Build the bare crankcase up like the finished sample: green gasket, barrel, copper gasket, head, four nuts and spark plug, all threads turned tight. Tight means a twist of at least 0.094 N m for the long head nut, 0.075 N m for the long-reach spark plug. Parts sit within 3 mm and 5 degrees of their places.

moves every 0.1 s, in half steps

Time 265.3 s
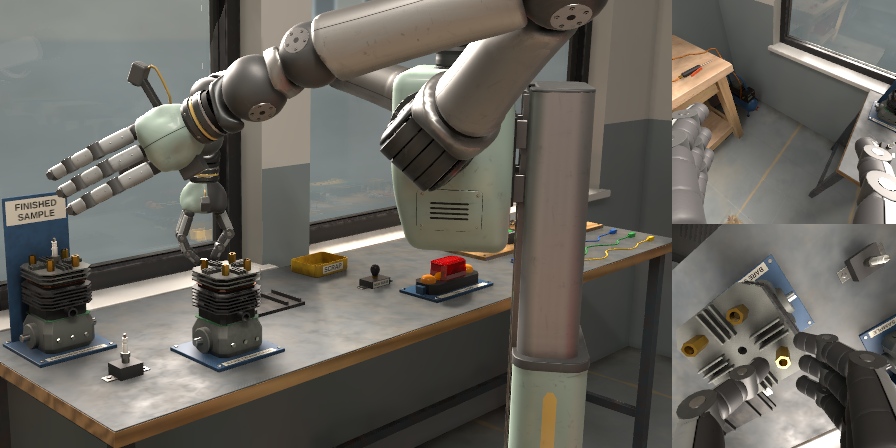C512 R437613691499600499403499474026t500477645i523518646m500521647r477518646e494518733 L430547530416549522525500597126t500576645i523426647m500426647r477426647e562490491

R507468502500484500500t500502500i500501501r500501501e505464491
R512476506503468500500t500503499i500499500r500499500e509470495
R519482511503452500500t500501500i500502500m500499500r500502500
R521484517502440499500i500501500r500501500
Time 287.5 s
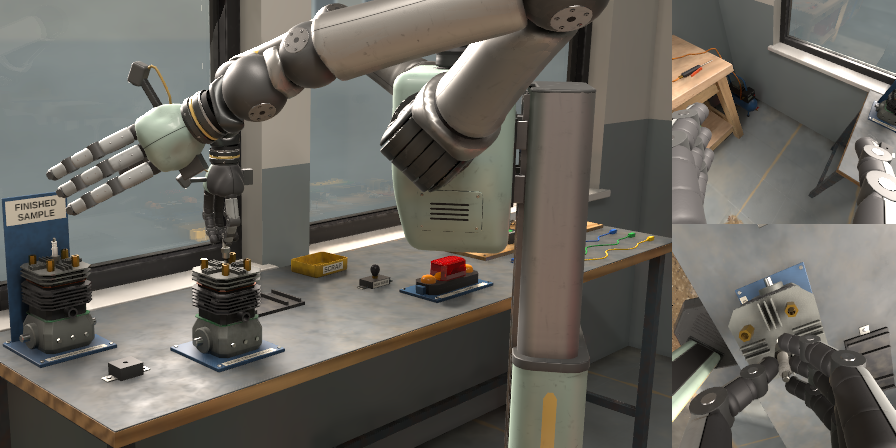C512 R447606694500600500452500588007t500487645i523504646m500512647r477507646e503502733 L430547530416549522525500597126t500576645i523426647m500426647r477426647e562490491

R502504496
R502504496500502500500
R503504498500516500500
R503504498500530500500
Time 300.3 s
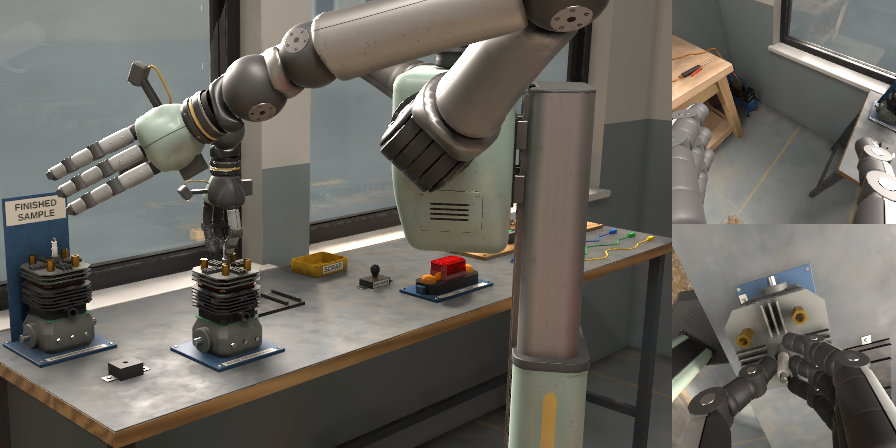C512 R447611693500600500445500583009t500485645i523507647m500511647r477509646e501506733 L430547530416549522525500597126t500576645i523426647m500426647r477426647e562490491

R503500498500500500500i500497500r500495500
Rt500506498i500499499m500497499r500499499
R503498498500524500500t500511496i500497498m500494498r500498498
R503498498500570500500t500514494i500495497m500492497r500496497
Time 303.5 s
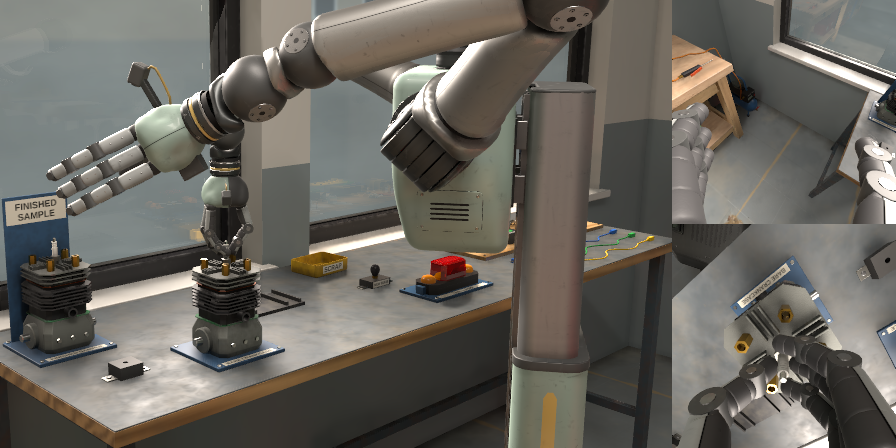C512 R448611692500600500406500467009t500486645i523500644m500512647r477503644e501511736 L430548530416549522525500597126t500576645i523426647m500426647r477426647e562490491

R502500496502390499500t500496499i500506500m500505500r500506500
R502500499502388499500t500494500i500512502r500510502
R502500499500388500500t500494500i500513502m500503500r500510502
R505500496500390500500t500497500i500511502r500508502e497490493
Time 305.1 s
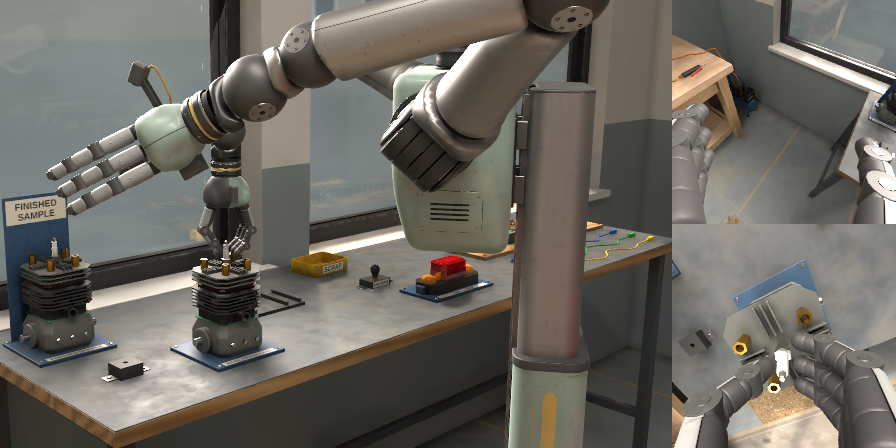C512 R448611693500600500587500549017t500482645i523516646m500516647r477516647e501508734 L430547530416549522525500597126t500576645i523426647m500426647r477426647e562490491

R500498497500390500500e497504500
R502498496500390500500
R500500497501388502500t500503500i500497500m500497500r500497500
R500500497501388502500t500505500i500496500m500495500r500495500e496508501
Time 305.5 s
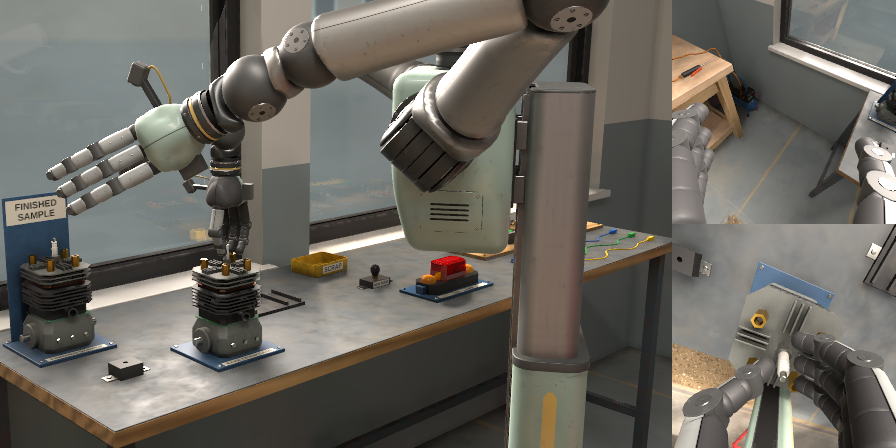C512 R448611693500600500523500597016t500483645i523515646m500516647r477516647e501507734 L430547530416549522525500597126t500576645i523426647m500426647r477426647e562490491

R503500498502388499500r500495500
R503500498502388499500t500505500i500496500m500495500r500495500
R500498497500414500500t500503500i500496500m500495500r500495500
R503498498500458500500t500500499i500496500m500499500r500495500
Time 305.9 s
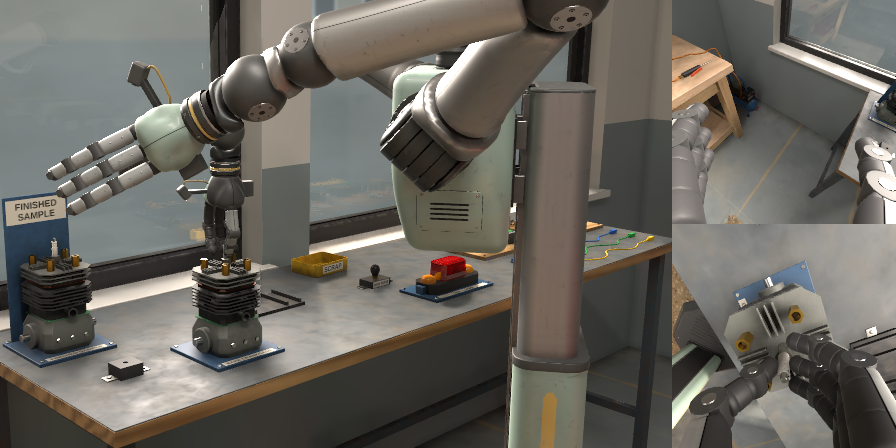C512 R447611693500600500449500586008t500486645i523511646m500512647r477510647e501506734 L430548530416549522525500597126t500576645i523426647m500426647r477426647e562490491

Rt500499500i500496501r500495500
Ri500496500m500500499
Rt500501500i500498500m500498499r500499500
R502500496500526500500t500506498i500499499m500496499r500498499
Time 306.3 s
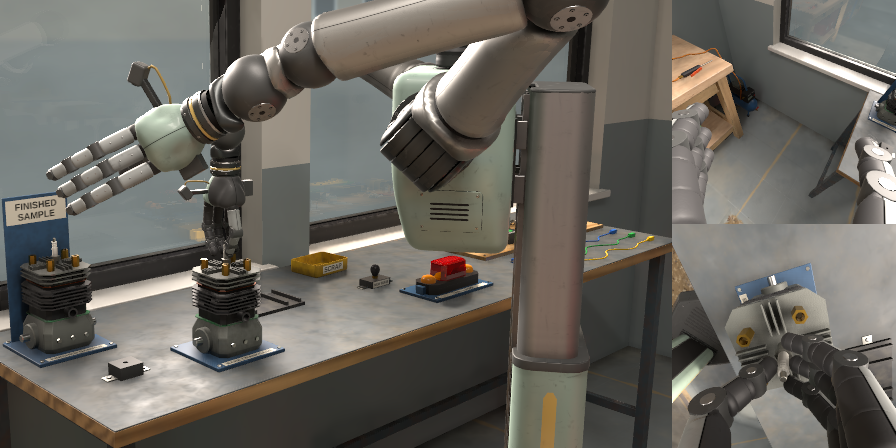C512 R448611693500600500445500584009t500485645i523507647m500512647r477505647e501506734 L430547530416549522525500597126t500576645i523426647m500426647r477426647e562490491

R502500496500568500500t500511496i500497498m500493498r500496498
R502500499500600500500t500513494i500496497m500492497r500494497
R502500499500610500500m500491497
R502498499501612502500i500497499m500490497
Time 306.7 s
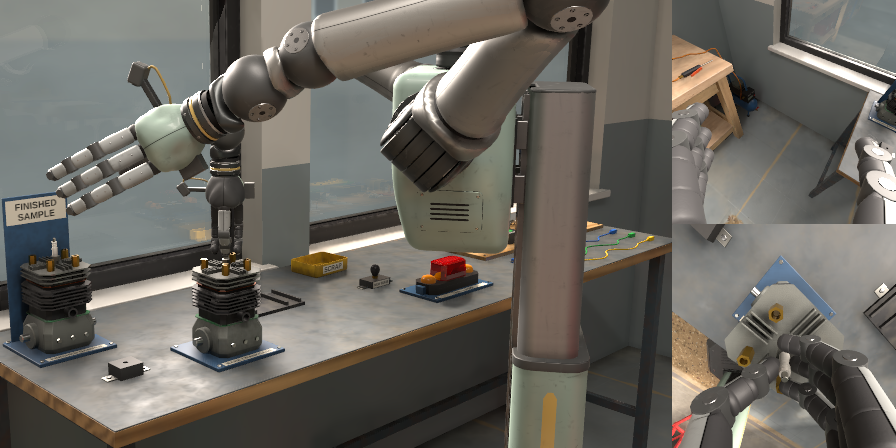C512 R448611692500600500506500600006t500488644i523503644m500512647r477501644e501510735 L430547530416549522525500597126t500576645i523426647m500426647r477426647e562490491

R503498500501612502500
R504500499498612501500m500490496e497520505
R504500499498612501500
R503498498500610500500
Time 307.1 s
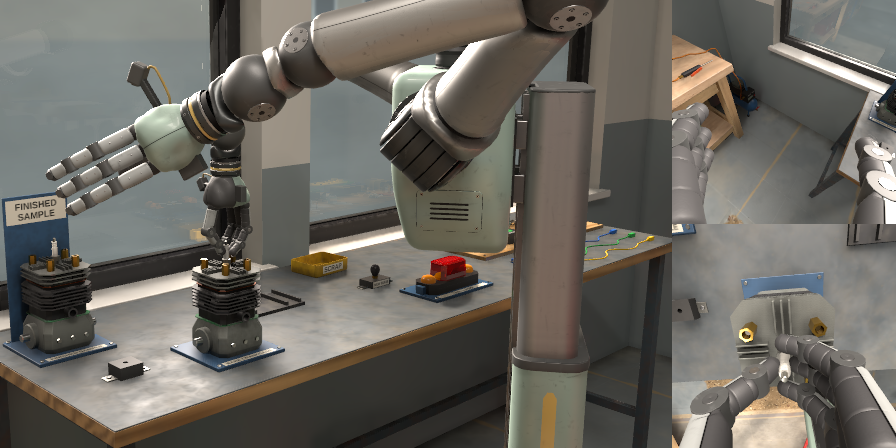C512 R448611693499600500578501563005t500488644i523502644m500511647r477500644e501513737 L430548530416549522525500597126t500576645i523426647m500426647r477426647e562490491

R503500498500612500500e494512499
R505500496500610500500e496496495
R505498496500612500500
R505498496498612501500e497508500
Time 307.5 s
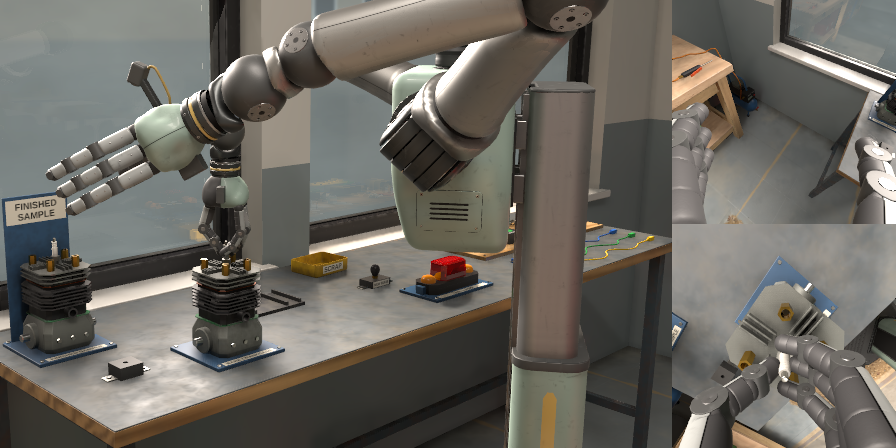C512 R448611693500600500599500484005t500488644i523502644m500512647r477500644e501514737 L430548530416549522525500597126t500576645i523426647m500426647r477426647e562490491

R505498496498610501500e497506500
R503498495498610501500e496498495
R503500495500610500500
R503498495500612500500e494512499
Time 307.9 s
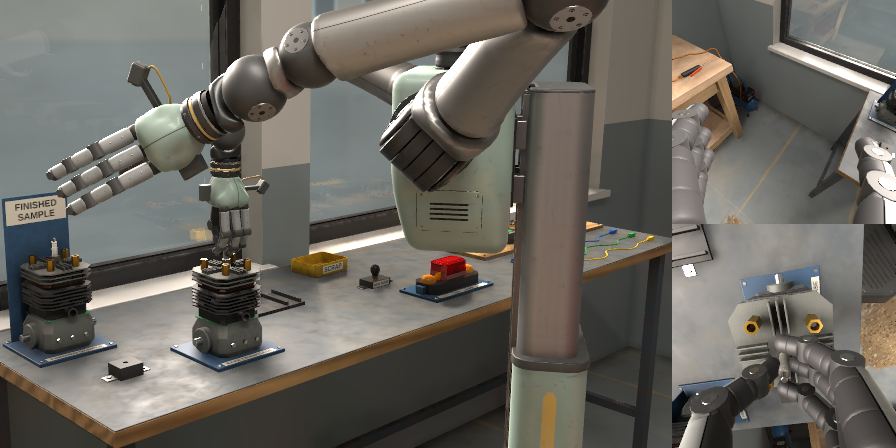C512 R448611693500600500556500417005t500488644i523502644m500511647r477500644e501514737 L430548530416549522525500597126t500576645i523426647m500426647r477426647e562490491

R502498493498612501500e496502498
R502500493498610501500e496496495
R501498494498612501500
R501498494498610501500e496514501
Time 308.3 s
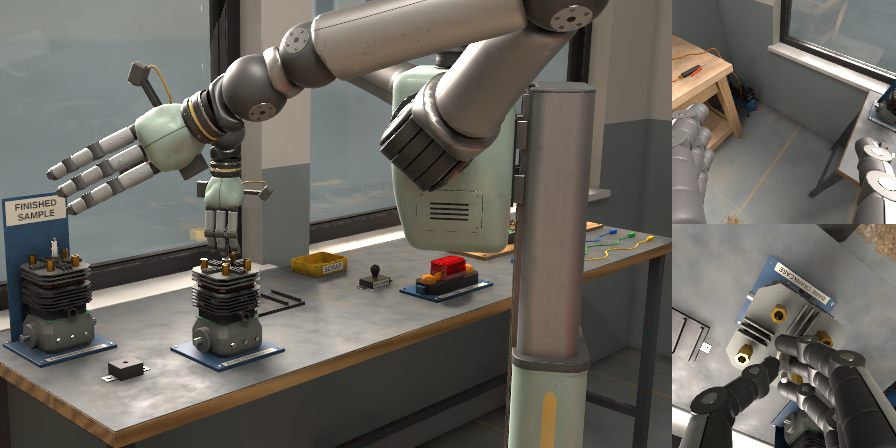C512 R448611693500600500475500403005t500488644i523502644m500511647r477500644e501514737 L430547530416549522525500597126t500576645i523426647m500426647r477426647e562490491

R501500494500610500500e495500497
R501500494500610500500e495500497
R499498496498610501500
R499498496498612501500t500505498m500495498e497508500
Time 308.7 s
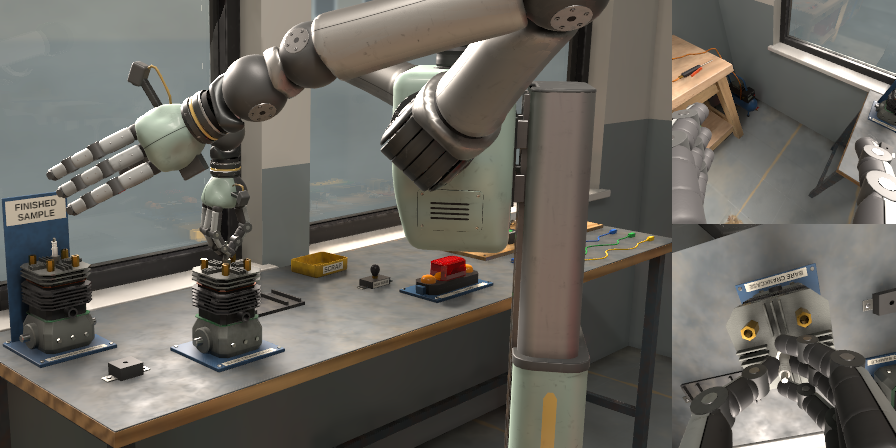C512 R448611693500600500412500452005t500488644i523502644m500511647r477500644e501515737 L430547530416549522525500597126t500576645i523426647m500426647r477426647e562490491

R499500496498612501500t500501500m500500501e498492494
Rt500499500i500501500m500501500r500501500
R499498496500474500500
R501500494500410500500t500500499i500502500m500501499r500502500
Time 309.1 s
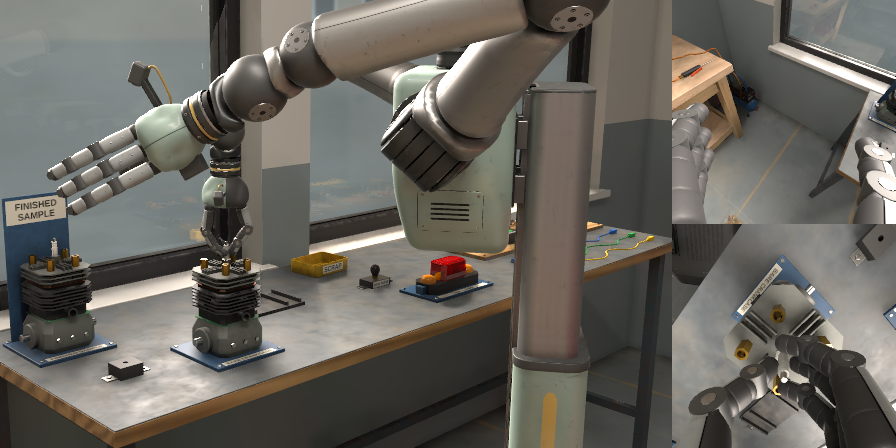C512 R448611693500600500401500487009t500486645i523502644m500512647r477500644e501513736 L430547530416549522525500597126t500576645i523426647m500426647r477426647e562490491

R502500496501392502500t500500499i500502500m500502500r500502500e497490493
R502500496501390502500t500496499i500506500m500505500r500506500
R502498496502390499500t500494500i500510502m500504500r500512502
R503500498502390499500t500494500i500510502r500513502
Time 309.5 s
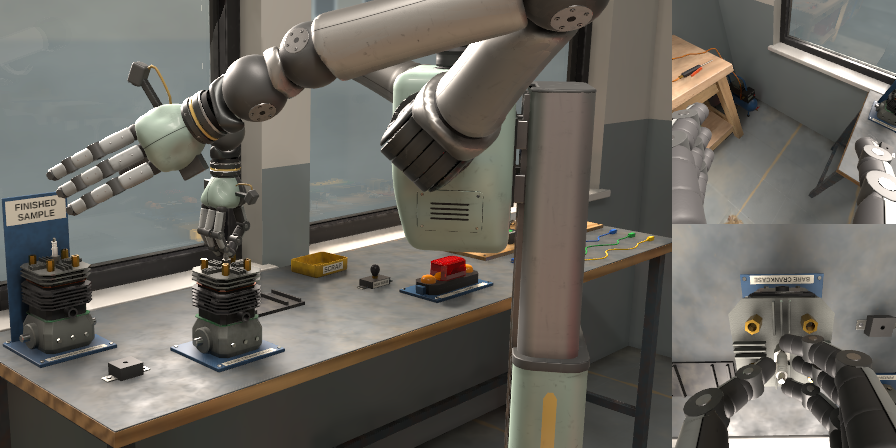C512 R447611692500600500442500419015t500483644i523507644m500516647r477505644e501510735 L430547530416549522525500597126t500576645i523426647m500426647r477426647e562490491

R502500499500388500500t500497500i500508502r500510502
R503500498500390500500t500500501i500505501r500506501
R506498498502390499500t500502501i500503501r500503501
R506498498503388500500
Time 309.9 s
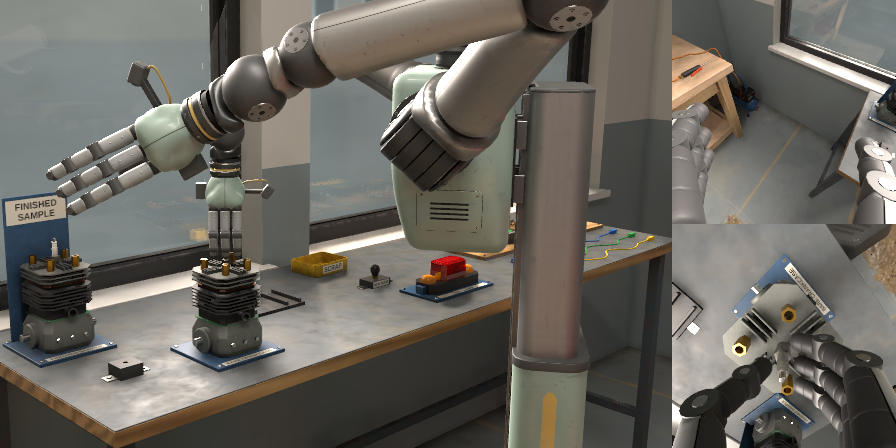C512 R448611692500600500521500402019t500480645i523515646m500517647r477515646e501508734 L430547530416549522525500597126t500576645i523426647m500426647r477426647e562490491

R503500498501388502500t500502500m500499500
R502500499500386500500e497510502
R503500498502388499500
R503500498502390499500
